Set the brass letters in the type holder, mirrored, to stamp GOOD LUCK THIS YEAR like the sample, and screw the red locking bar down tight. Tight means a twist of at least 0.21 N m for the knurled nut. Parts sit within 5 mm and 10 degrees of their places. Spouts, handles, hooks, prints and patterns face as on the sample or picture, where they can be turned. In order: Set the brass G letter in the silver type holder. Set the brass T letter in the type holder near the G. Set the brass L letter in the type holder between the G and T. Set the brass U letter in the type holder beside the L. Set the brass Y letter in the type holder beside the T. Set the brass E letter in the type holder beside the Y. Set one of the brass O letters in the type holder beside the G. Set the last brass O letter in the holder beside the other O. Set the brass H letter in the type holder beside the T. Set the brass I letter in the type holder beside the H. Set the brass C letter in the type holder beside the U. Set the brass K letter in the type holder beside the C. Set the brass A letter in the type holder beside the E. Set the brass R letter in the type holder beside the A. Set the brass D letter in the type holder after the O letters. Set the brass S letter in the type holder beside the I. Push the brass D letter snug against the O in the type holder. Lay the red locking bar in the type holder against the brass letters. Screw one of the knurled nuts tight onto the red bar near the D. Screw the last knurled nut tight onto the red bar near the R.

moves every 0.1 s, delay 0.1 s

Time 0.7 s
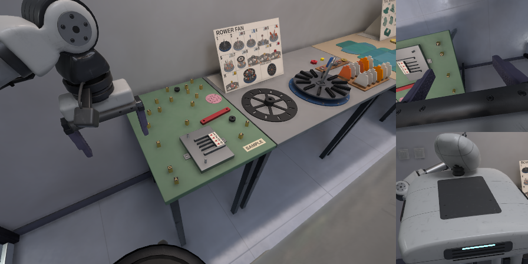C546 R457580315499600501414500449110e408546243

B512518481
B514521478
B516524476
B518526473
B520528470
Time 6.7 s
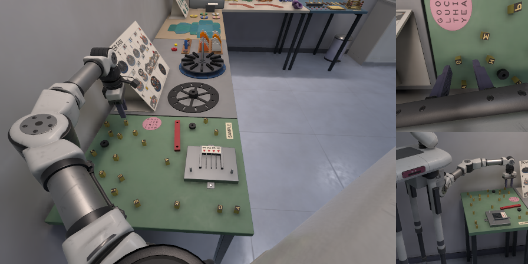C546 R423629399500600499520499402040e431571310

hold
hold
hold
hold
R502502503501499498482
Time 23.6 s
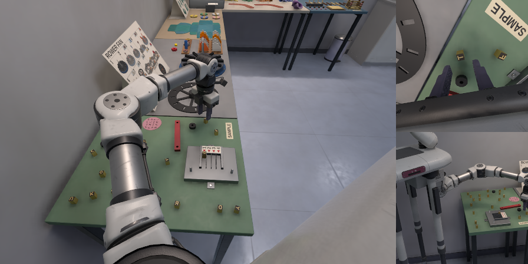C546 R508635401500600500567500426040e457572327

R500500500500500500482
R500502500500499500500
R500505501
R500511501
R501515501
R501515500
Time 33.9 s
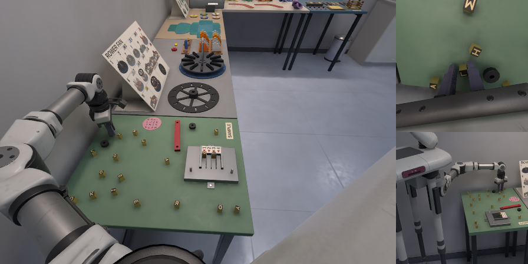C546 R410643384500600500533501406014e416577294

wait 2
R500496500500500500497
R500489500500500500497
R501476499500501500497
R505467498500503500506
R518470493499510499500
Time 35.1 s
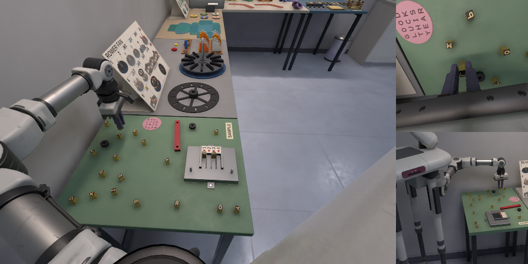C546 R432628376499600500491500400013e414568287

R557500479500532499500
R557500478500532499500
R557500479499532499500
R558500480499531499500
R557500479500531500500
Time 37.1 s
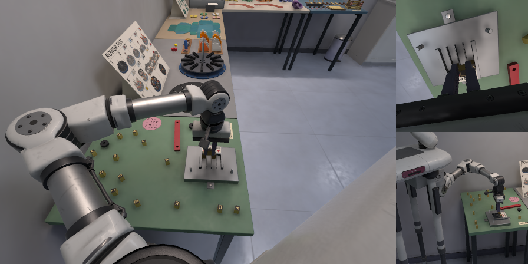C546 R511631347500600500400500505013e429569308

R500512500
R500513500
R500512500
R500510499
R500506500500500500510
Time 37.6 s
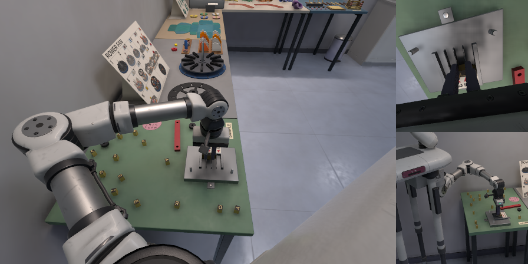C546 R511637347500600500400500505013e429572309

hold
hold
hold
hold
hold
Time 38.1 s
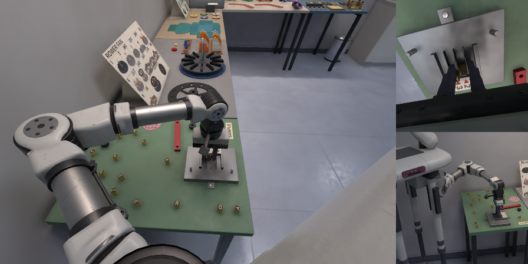C546 R511638347500600500400500505023e429572309

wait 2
R500497500
R500493500
R499488500
R497487499500498500500
R488491496500494500500
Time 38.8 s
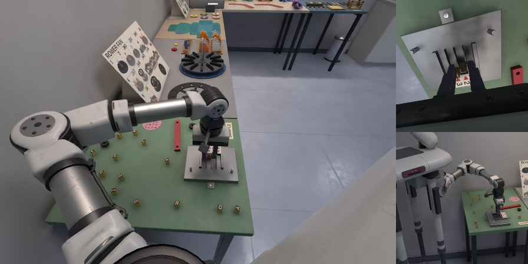C546 R510633347500600500400500504023e429570308

R476497492500490500517
R462499487500483500500
R450499482500478500500
R444500480500475500500e466501447
R443500480499474500500e469503444
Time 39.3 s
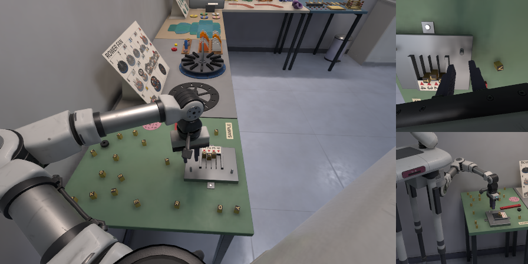C546 R488632339500600501404500471040e414569288

R443500481499475500500
R443500481500475500500
R443500480500474501500
R443500480499474501500
R443500481499475500500
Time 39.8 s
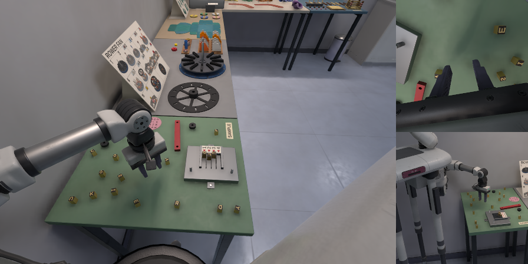C546 R457632328500600500429500429040e403569256

R443500481500475500500
R443500481500475501500
R443500481500475501500
R443501481500474500500
R443503481500475500500
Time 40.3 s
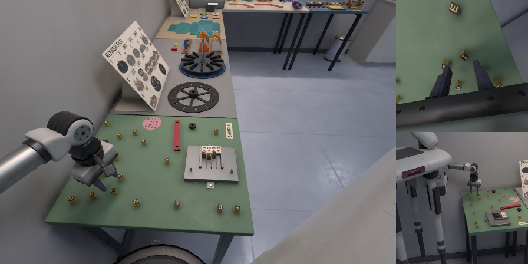C546 R426632318500600500470500405040e404569230

R448505482499477501500
R455505485499480501500
R470504490500486500500
R484502495500493500500
R494501499500498501500
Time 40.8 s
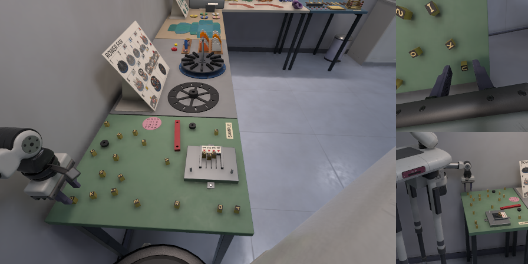C546 R405634311501600500501500400040e406570221

R499500500
hold
hold
R499502500500500500482
R499506500
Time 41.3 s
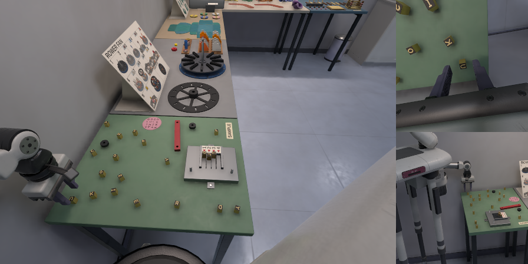C546 R405635311500600500501500400040e405570221

R499512500
R499516500
R499516500
R500513500
R500507500
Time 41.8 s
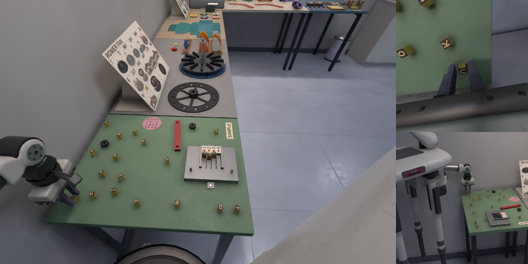C546 R404642311500600500501500400022e405573221

hold
R500500500
R500500500500500500488
R500501500
hold
hold
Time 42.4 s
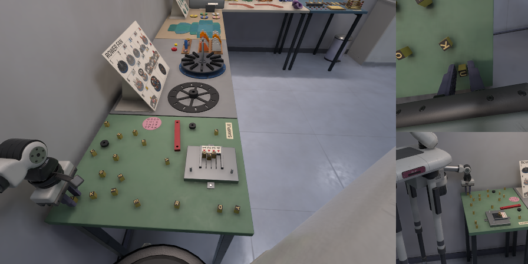C546 R404643311500600500501500400022e405574221

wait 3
R500500500500500500497
R500500500500500500497
R500500500500500500497
R500500500500500500497
R500500500500500500506
hold
hold
R500495500
R500488500
R502477501
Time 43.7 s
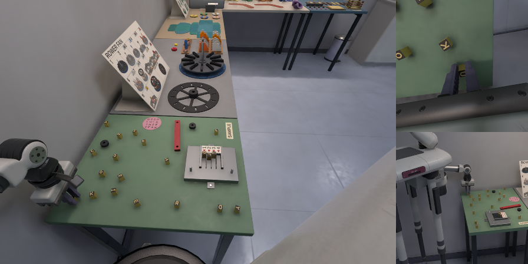C546 R404641311500600500501500400013e405572221

R506469502500502500500e501489501
R518471506500508500500e500490505
R533479510500515500500
R546489514500521500500
R555496517500524499500
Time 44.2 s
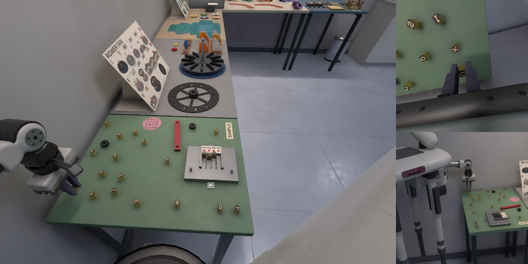C546 R415628314499600500485500401013e405567225

R559500518500526499500
R560501518500527500500
R560500518500526500500
R559500518500526499500
R559500518500526499500
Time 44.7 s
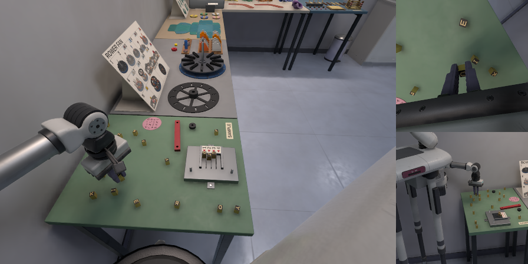C546 R447628324499600500440499420013e403566248

R559500518500526499500
R559499518500527500500
R559500518501527500500
R559500518501526499500
R559500518500526499500
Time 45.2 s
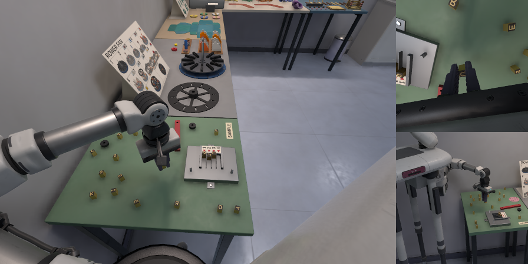C546 R480628334499600500409499459013e411566281

R558501518500525500500
R555502517500524500500
R544504513500520499500
R531505509500514499500
R517504505501507499500
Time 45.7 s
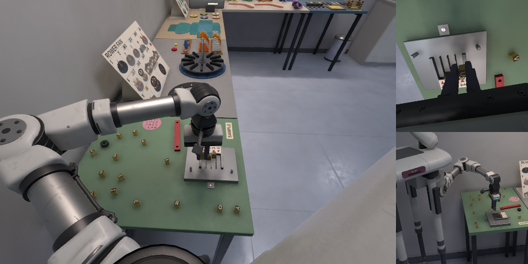C546 R508629342500600500400500501013e427568305

R506502502501503500500
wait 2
R500500500
hold
R500501500
R500502500
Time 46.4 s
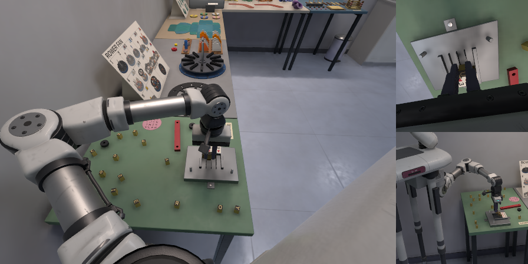C546 R511630343500600500400500505013e428568307

R500506500
R500510500
R500513500
R500513500
R500511501
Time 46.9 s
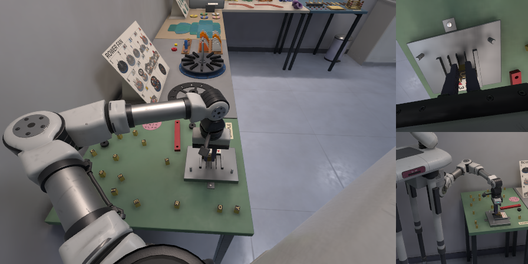C546 R511635343500600500400500505013e428571307

R500507502
R500504505
R500501507
R500501506
hold
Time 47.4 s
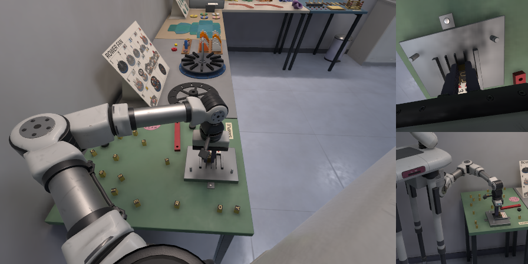C546 R511638345500600500400500505013e429572308

R500501501500500500510
R500500501
hold
hold
R500500500
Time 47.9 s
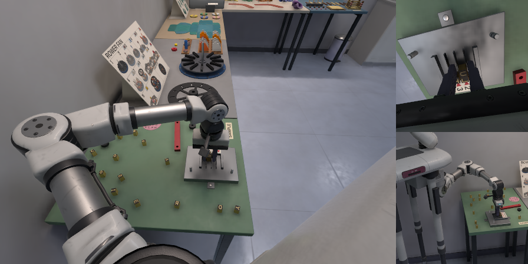C546 R511638346500600500400500505023e429572308

hold
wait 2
R500496500
R500492500
R500489499
R501487497
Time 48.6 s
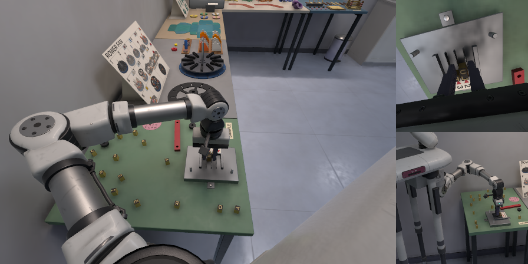C546 R511635346500600500400500505023e429570308

R506491488499502500500
R512496476500505500517
R519499463500508500500
R523500454500510500500
R525501449499511500500
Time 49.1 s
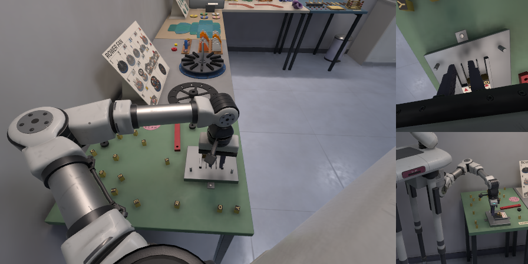C546 R518632331500600501401499516023e431568309

R525502448499512500500
R524504452500511500500
R521506457500509499500
R514505470499506499500
R507503484499504500500
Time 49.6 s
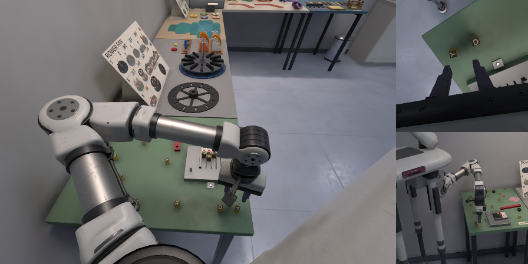C546 R530635307500600501406500533040e441567317

R503501494
hold
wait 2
R501502501500500500482
R502505502
R503511502
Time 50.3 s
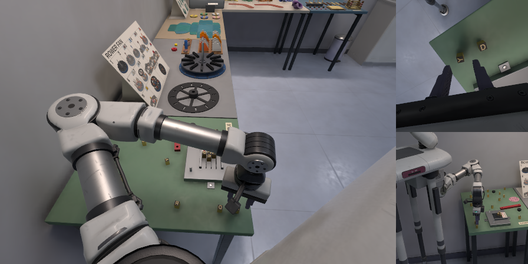C546 R531635306500600500406500535040e442568318

R502516502
R501516501
R500513500
R500507500
R500503500500500500488
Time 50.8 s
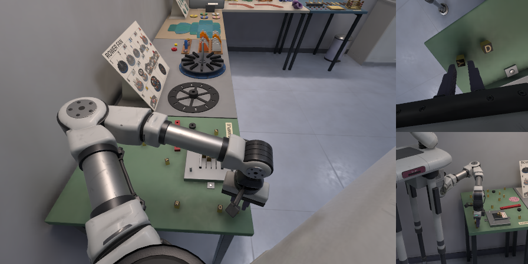C546 R532643306500600500406500535022e444571320

hold
R500501500
hold
R500501500500500500497
R500501500500500500497
R500501500500500500497
R500501500500500500497
R500501500500500500506
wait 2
R500496500
R500489500
R500477501500498500500
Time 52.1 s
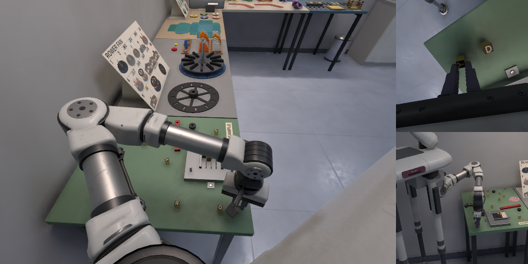C546 R532641306500600500406500535013e443570319

R500468503500495500500
R498470507500485500500
R497478511500473500500
R495489515500462500500
R494497519500454501500
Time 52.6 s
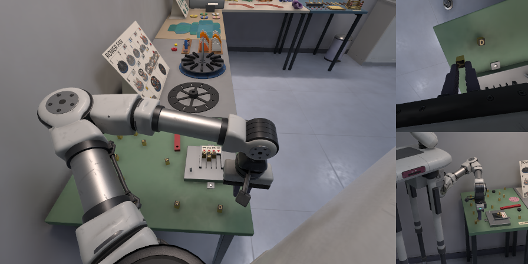C546 R530628311500600500400500497013e440562316

R494500520500451501500
R495500520500450500500e495493494
R494500520501450500500
R494500520501450500500
R494500520500450501500
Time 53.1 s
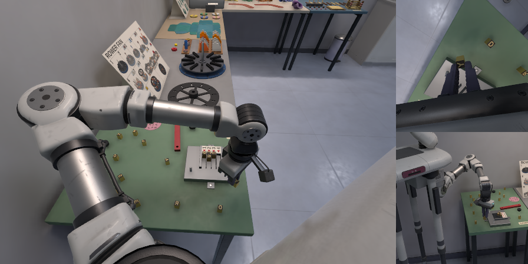C546 R527628322500600500443500418013e438557312

R494500520500450501500
R494500520500450500500e499494496
R494500520500451500500e497508500
R494500520501451500500e497507500
R494500520501450501500
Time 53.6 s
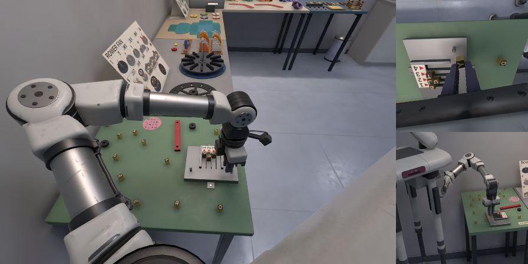C546 R524628333500600500533500405013e437556311

R494500520500450501500
R494500520500450500500e500501500
R494501520501451500500e498509502
R495502519500453501500e502504503
R496504515500462501500
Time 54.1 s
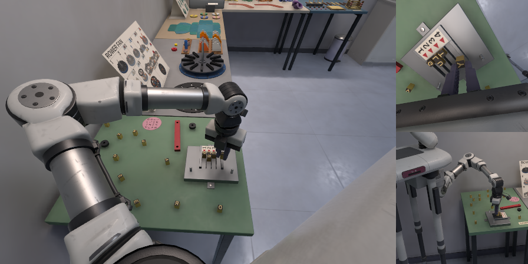C546 R521628343500600500595500469013e438555311

R497505510500473500500
R498503505501486500500
R499502502500495500500
R500501500500499500500
hold
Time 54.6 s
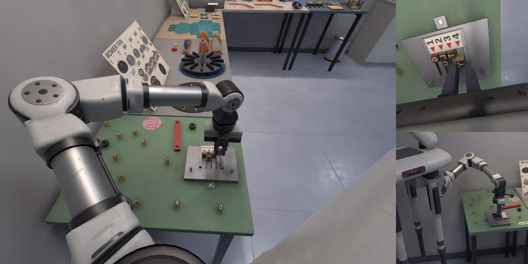C546 R520630346500600500600500495013e438555311

hold
R500502500
R500504500
R500508500
R500511500
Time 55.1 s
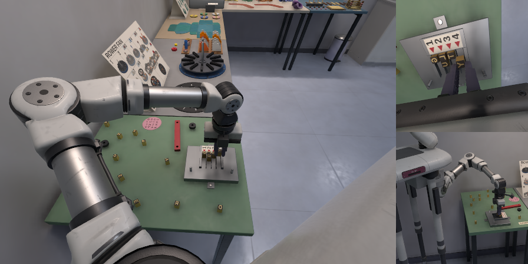C546 R520632346500600500600500495013e438555312

R501513500
R501513500
R500509500
R500506500500500500510
hold
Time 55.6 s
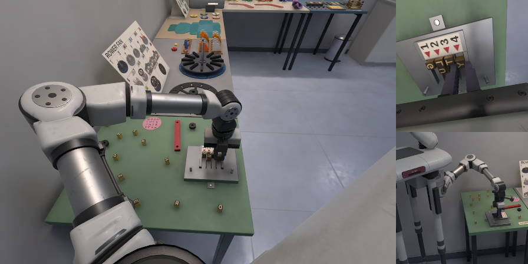C546 R520637346500600500600500495013e439558313

R500500500
hold
R500500500
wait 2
R500497500
R500492500
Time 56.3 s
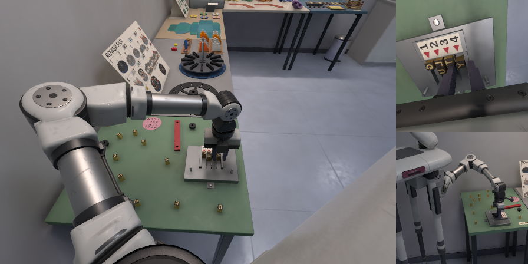C546 R520637346500600500600500495023e439558313

R499488500
R497487498500499500500
R489491493500497500500
R477497486500494500517
R463499477500491500500
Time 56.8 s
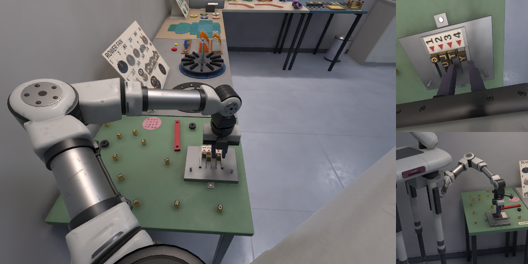C546 R516632344500600500600500498023e434554308

R452499470500489500500
R447500466499488500500e457503446
R446500465499487500500e455517440
R445500466500486500500e461513433
R445500466500486500500e470505427
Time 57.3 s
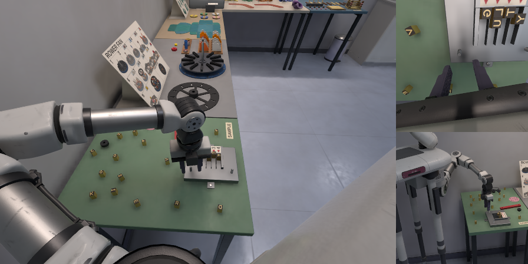C546 R490632327500600500598500520040e412557277

R445501466499487500500e478502424
R446503467499487500500e486504424
R450506469500488501500
R457507473500490501500
R471505482500493500500
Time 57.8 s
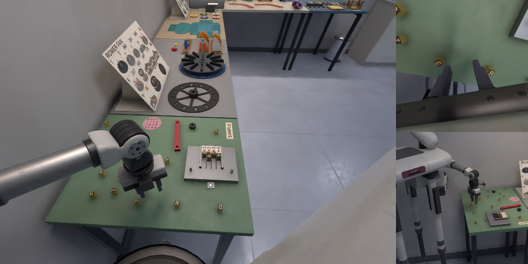C546 R461634310500600501590500543040e405559238

R485502491499496500500
R494501497
hold
R500500500
hold
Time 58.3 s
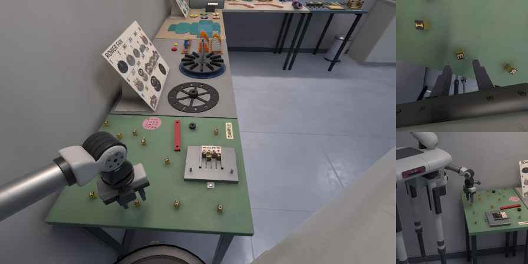C546 R454635306500600500588500547040e405559232

R500500500500500500482
R500502501
R499506501
R499511501
R499515501
R500516501
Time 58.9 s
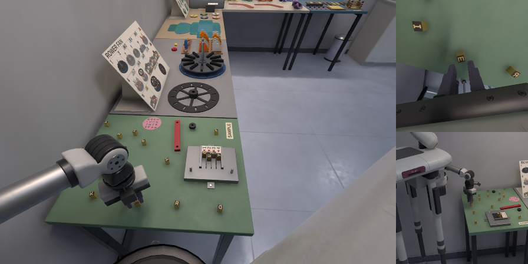C546 R454639306500600500588500547022e405561234

R500513500
R500507500
hold
hold
R499500500500500500488
hold
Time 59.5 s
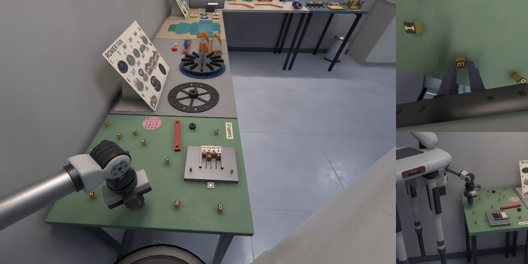C546 R454643307500600500588500547022e404563234

R500501500
hold
hold
R500501500500500500497
R500501500500500500497
R500501500500500500497
R500501500500500500497
R500501500500500500506
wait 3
R500496500
R501489500
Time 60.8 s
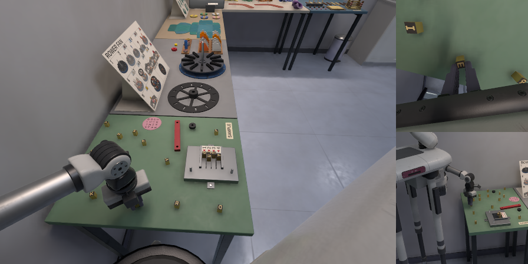C546 R454643307500600500588500548013e404562234

R502477501
R505468503500501500500
R517470510500504500500
R532478518500508500500
R545489525500511500500
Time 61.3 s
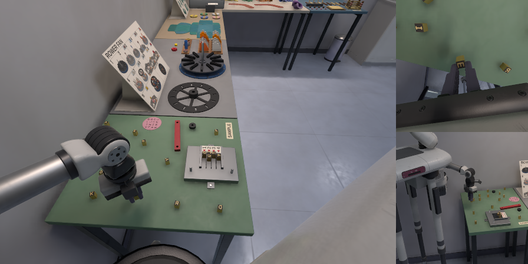C546 R459630310500600500590500544013e406555242

R553496529500513500500
R557500531500514500500
R558500532500514499500e522501578
R559500532500514499500e528504574
R558501532501514500500
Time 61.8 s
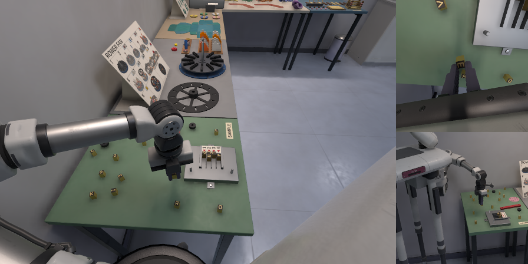C546 R489628326500600499598500520013e416553283

R557502532501514500500
R554502530500513499500
R544503524500511499500
R531505517501508500500
R516504509501504500500
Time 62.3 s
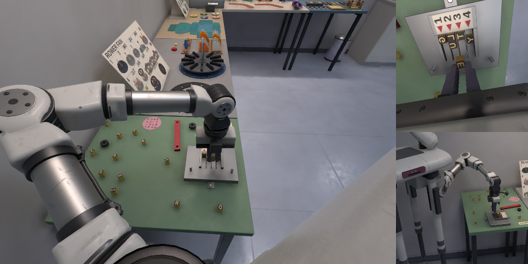C546 R517629341500600499600500497013e435555309

R505502504
hold
R500500500
hold
hold
R500502500
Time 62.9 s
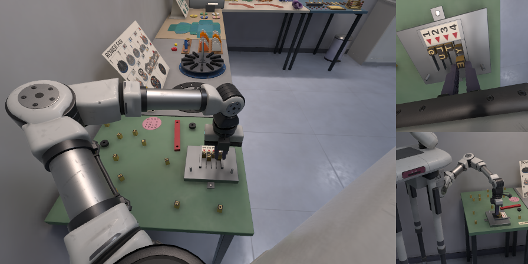C546 R520630342500600500600500495013e437556311

R500505500
R500509500
R500511499
R500513499
R500513500
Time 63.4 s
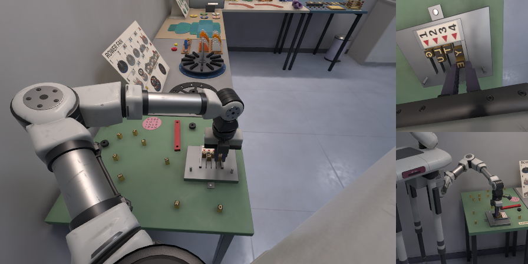C546 R520635342500600500600500495013e437558312

R500510502
R501506504
R501503506
R501501508500501499500
R501501506
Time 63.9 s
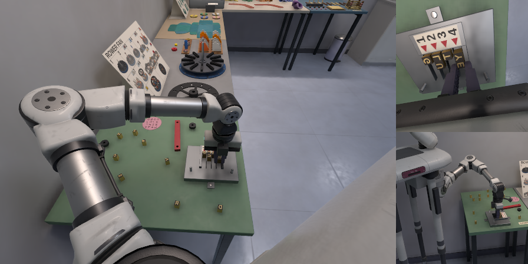C546 R520637345500600500600500495013e438560313

R501501503500500500510
hold
hold
hold
R500499500
